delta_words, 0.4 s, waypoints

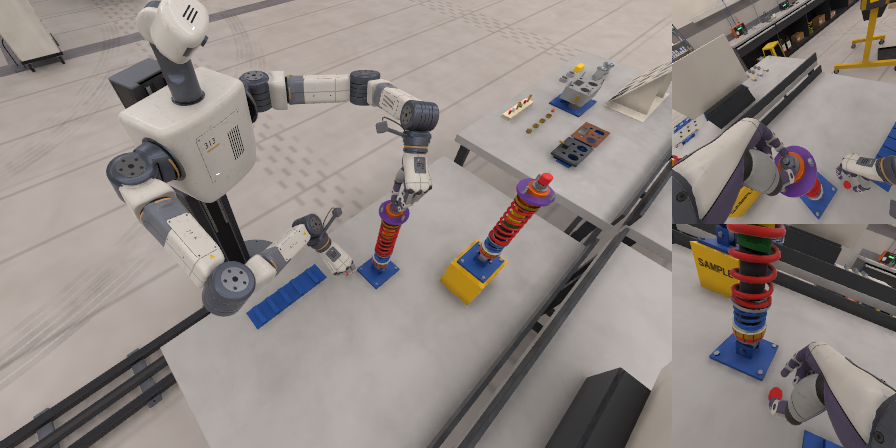R 62 931 527, 26 94 22, 65 -1 -76, 21, tips 15 22 124, 15 72 125, 6 43 74, -10 40 66, -21 39 60. L 178 618 540, -25 97 -6, -27 -1 96, 7, tips 15 -31 124, 15 -64 125, 7 -43 67, -10 -40 59, -21 -40 54. Base. Camera 987, 2 80 60, 100 -3 0

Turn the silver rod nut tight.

R right 0 open 1t500499500i500500500m500500500r500500500l500500499 L left 1 near 1 cw 44 close 7t500496499i500504499m500500499r500499499l500500499 B500500500
